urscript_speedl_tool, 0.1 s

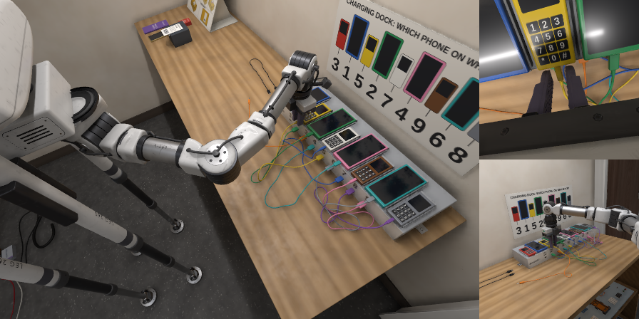R 122 649 593, 1 100 0, 44 0 -90, 19. Base. Camera 737, -11 82 56, 99 13 0

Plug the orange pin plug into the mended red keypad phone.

speedl(in_tool([-0.050, -0.117, -0.054, 0.01, 0.00, -0.18]), a=5)
rq_move(211)
set_base([0.000, 0.000, 0.00])
